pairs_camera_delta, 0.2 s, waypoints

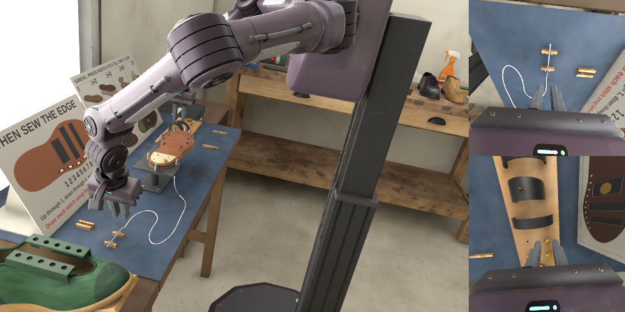R -222 -151 1598, -14 89 44, -97 -22 13, 22. L -274 137 963, -6 69 72, -97 -22 12, 14. Base. Camera 646, 14 -89 -44

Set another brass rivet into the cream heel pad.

R: position x=-1 y=+11 z=+6 rotation rx=+0.3 ry=+0.2 rz=-0.1 | L: position x=+1 y=+0 z=+0 rotation rx=-0.9 ry=-0.1 rz=+0.0 | base forward=+0 left=+0 turn_left=+0.0
